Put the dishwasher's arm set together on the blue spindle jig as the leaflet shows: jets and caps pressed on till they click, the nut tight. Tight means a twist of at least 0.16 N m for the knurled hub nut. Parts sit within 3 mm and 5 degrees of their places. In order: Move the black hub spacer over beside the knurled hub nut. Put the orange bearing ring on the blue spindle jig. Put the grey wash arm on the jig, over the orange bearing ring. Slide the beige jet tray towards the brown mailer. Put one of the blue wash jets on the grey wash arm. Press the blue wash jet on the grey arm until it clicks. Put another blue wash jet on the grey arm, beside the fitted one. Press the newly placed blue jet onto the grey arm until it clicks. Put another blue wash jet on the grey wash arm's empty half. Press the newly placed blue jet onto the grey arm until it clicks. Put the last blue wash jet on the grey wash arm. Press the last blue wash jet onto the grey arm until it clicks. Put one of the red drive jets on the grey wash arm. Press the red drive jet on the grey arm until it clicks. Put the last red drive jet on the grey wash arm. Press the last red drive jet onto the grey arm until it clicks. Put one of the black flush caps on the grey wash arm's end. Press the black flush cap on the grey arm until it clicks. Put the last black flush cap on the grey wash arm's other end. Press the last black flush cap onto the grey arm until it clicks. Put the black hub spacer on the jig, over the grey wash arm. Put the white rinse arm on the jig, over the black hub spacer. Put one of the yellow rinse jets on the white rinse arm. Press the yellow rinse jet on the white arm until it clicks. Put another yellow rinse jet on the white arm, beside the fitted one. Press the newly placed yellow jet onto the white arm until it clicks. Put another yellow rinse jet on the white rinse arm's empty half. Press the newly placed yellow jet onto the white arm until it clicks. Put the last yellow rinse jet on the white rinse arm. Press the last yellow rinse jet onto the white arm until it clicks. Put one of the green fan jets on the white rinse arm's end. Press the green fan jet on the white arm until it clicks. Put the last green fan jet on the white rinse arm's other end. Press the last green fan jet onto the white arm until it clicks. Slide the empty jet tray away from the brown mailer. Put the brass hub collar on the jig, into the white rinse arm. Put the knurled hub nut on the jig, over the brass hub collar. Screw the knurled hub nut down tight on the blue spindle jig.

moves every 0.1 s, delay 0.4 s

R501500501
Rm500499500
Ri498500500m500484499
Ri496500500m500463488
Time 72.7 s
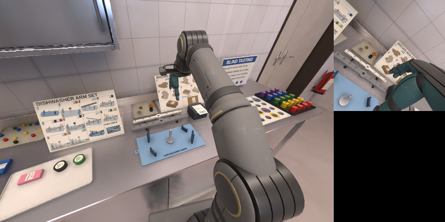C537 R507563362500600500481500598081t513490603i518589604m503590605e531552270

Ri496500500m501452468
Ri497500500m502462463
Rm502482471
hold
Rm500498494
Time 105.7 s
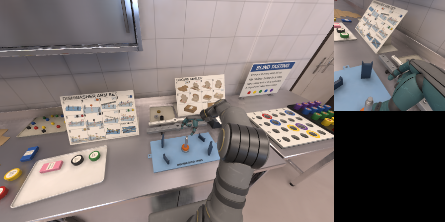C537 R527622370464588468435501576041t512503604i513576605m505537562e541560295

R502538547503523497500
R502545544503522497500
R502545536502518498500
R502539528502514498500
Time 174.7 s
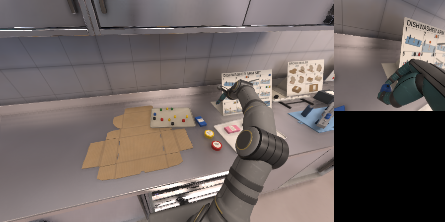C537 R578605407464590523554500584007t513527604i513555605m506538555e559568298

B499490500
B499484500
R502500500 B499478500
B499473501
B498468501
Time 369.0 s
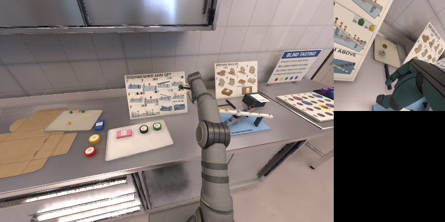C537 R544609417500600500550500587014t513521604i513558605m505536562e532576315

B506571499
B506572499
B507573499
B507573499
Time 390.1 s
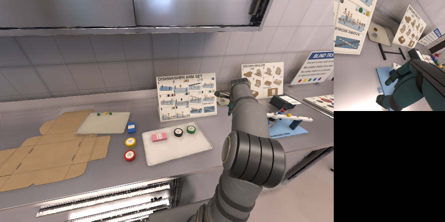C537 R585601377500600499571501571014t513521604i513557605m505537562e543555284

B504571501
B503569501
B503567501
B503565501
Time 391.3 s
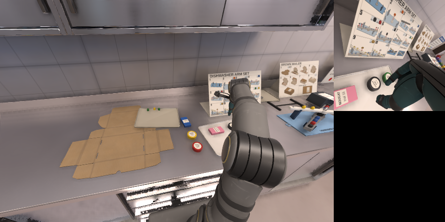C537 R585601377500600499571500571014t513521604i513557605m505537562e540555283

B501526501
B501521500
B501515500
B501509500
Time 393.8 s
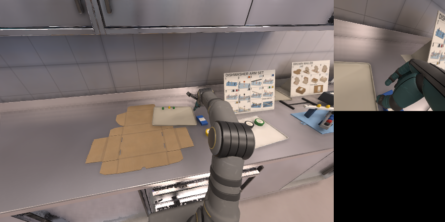C537 R542620412468592525564502577014t513521604i513557605m505537562e538564303

R456520537508498508500
R464516530507498506500
R477510519504499504500
hold
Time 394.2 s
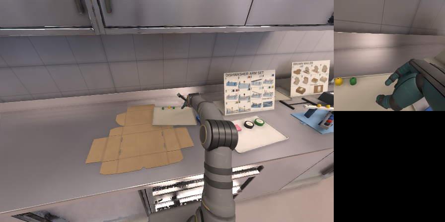C537 R525627427454583533561501579014t513521604i513557605m505537562e535574314

hold
hold
hold
R494500505t500502500i500498500
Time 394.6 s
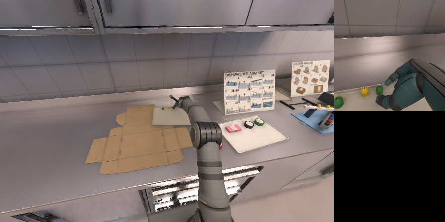C537 R514632436449577537559500581014t513521604i513557605m505537562e531581319

R487501510t500506499i500494499m500500499
R480505515t500501500i500498500m500499500
R479509516501500500500t500505499i500495499m500500499
R484513512t500499500i500502500m500500501
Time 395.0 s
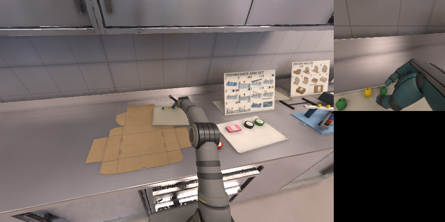C537 R513632437448577538559500581014t513521604i513557605m505537562e531582320

R492515506t500500501i500498500
R497511502t500502501i500498501
hold
R500502500500499500500t500502500i500499500
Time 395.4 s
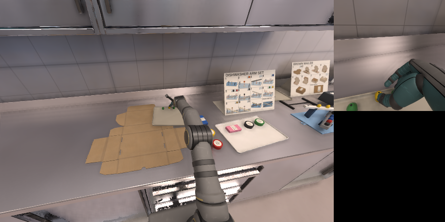C537 R507634441448577538559500581008t513525604i513553605m505536561e528588324

Rt500507498i501494498m500500499
Rt500503500i500499500m499500500
Rt500501500i500498500
Rt500504499i501495499m500500499
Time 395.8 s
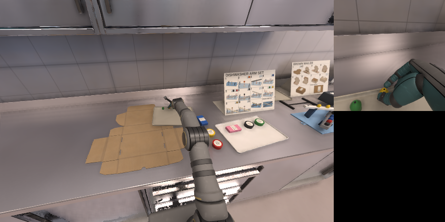C537 R505638443448577538559499581006t513526605i513552606m505537562e526592325

Rt500506498i501492497m500500497
R499500498i501493498
R497499495500501501500t499504499i500496499m500500497
R495499490t500505499i501496499m500500497
R494499487
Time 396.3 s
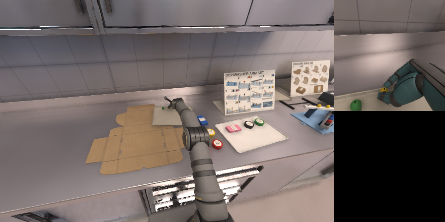C537 R505638443448577538558499581004t513527605i513551606m505537562e526592325

R494499487t500504499i500496499
Rt500503499i500497499
R498500496t500501500i500499500
Rt500499500i501500500
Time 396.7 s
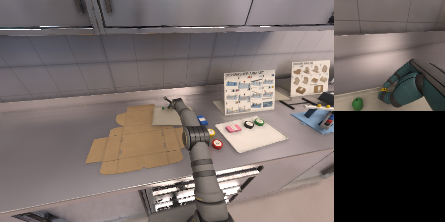C537 R505637441448576538559500581003t513528604i513550605m505537559e526590324

Ri500501500
Rt500498500i500502500
R500502500t500497500i500503500
R500505500t500496500i500504500
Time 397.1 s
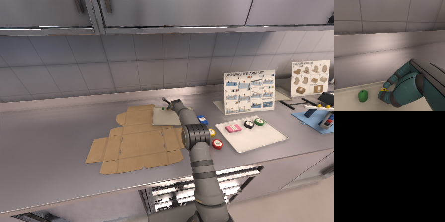C537 R503637438448576539559500581002t513528604i513549605m505537557e525585322

R500506500t500494500i500508500m500500502
R501506500i499507500
Rt500503500i499498500m500500505
Rt500509498i500490498m500500503
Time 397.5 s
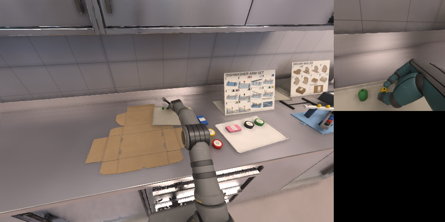C537 R503638438448576538559500581006t513526604i514552606m505537557e525585322

Rt500506500i500495500m500500503
Rt500502500i500498500
Rt500505499i500495499m500500499
Rt501509497i502489496m500500497
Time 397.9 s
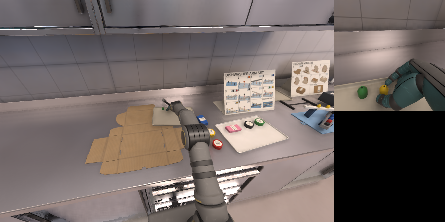C537 R503640438448576538559500581011t513523604i513557606m505537560e524586322

Rt501511497i502488496
Rt501512497i502488496m500500497
R500499500t500506499i500495499m500500497
R500495500t500505499i500496499
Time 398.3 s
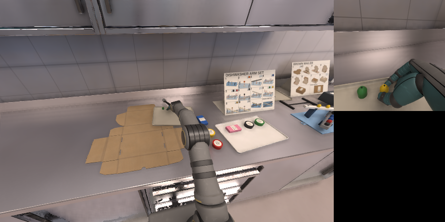C537 R503640438448576538559500581006t513527604i513553605m505537561e525586322

R501488499m500500497
R509476493
R519466484
R530460475
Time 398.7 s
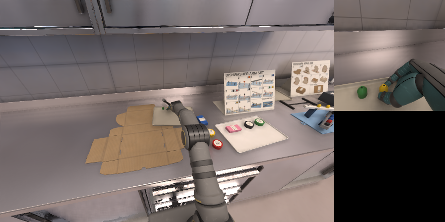C537 R503639438448576538559500581005t513527604i513552605m505537557e525586322

R537458468i501494498
R542459464t501507498i501493498
R543459463t501508498i501492498m500501499
R543459462t501509497i501491497m500501498
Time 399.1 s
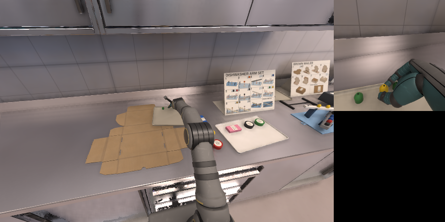C537 R507631435448576539559500581005t513527604i513552605m505537555e526581319

R543458463t501511497i501490497
R543458463t502512496i502489496
R543458463m500500499
R543459463t501511496
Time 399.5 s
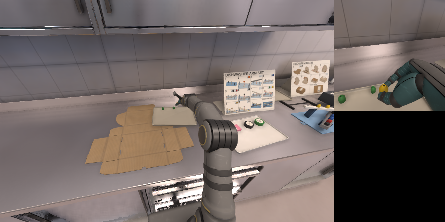C537 R522616422448576539559500580005t513527604i513552605m505538554e537565304

R543459463499499499500
R543459463
R542459464
R538464468
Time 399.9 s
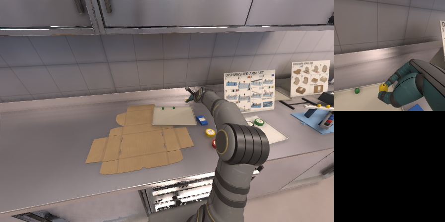C537 R536602409448576539560500580005t513528604i513552605m505538553e542558291

R531470474
R520481484
Rt501507498i501493498
Rt500504499i500496499
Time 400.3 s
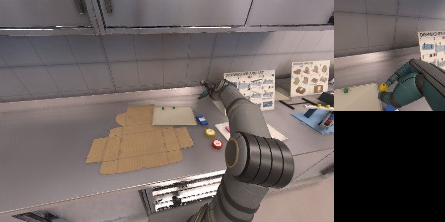C537 R549590398448576538559500581005t513528604i513551605m505538553e541555283

R501499500m500500501
Rm500499502
hold
B500499500
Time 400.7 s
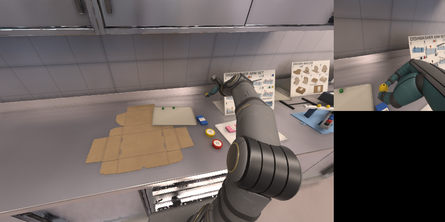C537 R555584393448576538559500581005t513527604i513552605m505538553e540554279

B500495500
B499490500
B499484500
B499478499
B499473499
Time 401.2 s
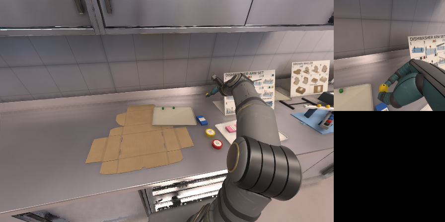C537 R555584393448576538559500581005t513527604i513552605m505537554e540554279

B498468500
B498463500
B498458499
B498454499
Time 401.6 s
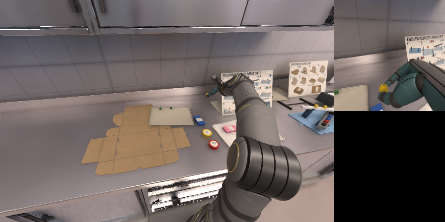C537 R555584393448577538559500581005t513527604i513552605m505537555e542554279

B498449499
B497445499
B497442499
B497439499
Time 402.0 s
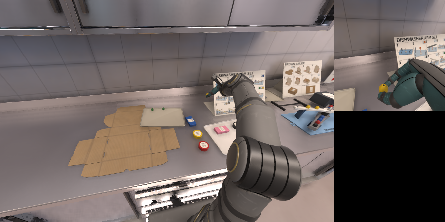C537 R555584393448577538559500581005t513527604i513552605m505537555e540554279

B497435499
B497432499
B496430499
B496429499
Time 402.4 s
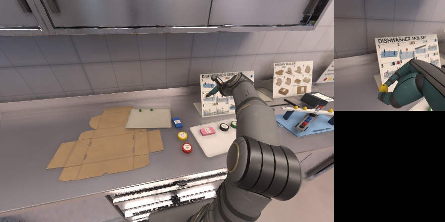C537 R555584393448576538559500581005t513527604i513552605m505537555e543554279

B496427499
B497426499
B497425498
B496425498
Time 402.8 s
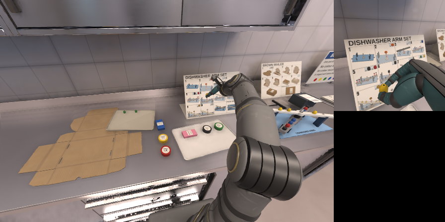C537 R555584393448577538559500581005t513527604i513552605m505537555e540554278

B496426499
B496427499
B496427499
B497428499
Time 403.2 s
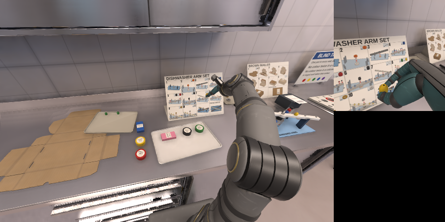C537 R555584393448577538559500581005t513527604i513552605m505537555e544554279

B497430499
B497433499
B496436499
B497439499
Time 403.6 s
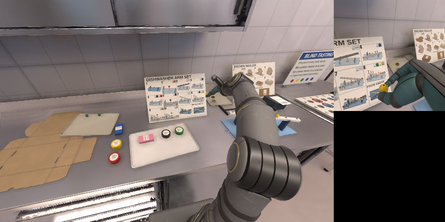C537 R555584393448576538559500581005t513527604i513552605m505537555e544554279

B497442499
B497445499
B497449499
B498454499
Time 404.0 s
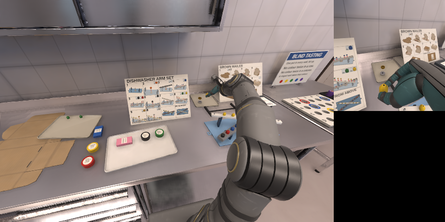C537 R555584393448576538559500581005t513527604i513552605m505537555e540554278

B498459499
B498464499
B498468500
B499473500
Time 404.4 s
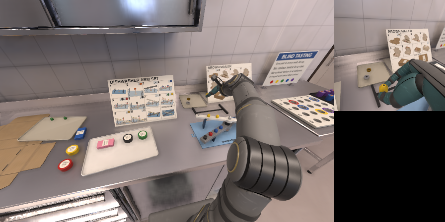C537 R555584393448576538559500581005t513527604i513552605m505537555e542554279

B499479500
B499485500
B500490500
hold
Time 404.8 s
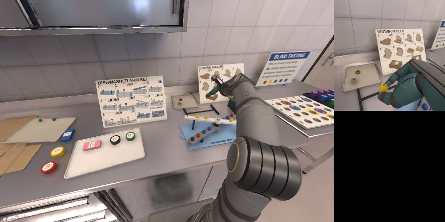C537 R555584393448576538559500581005t513527604i513552605m505537555e541554279

hold
hold
hold
hold
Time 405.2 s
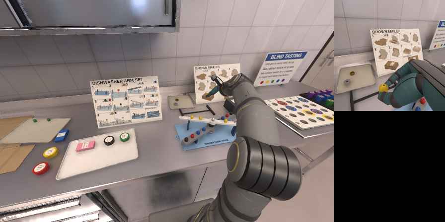C537 R555584393448576538559500581005t513527604i513552605m505537555e540554279

R510506495500501500500
R520512490500503500500
R534520483500506500500
R543526478500509500500
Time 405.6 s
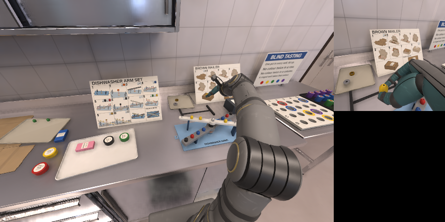C537 R555584393448576538559500581005t513527604i513552605m505537555e540554279

R548530474500511500500
R550531473499512500500
R550531473499513500500t501506499i501495499m500500501
R551531473499513500500t501505499i501496499
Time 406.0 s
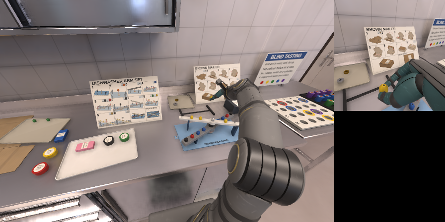C537 R565589388450576541563500577005t513527604i513552605m505537555e539554276

R551531473500512500500
R549531473500511500500
R543527477500509500500t500505499
R535522482499507500500t500506498i500494498
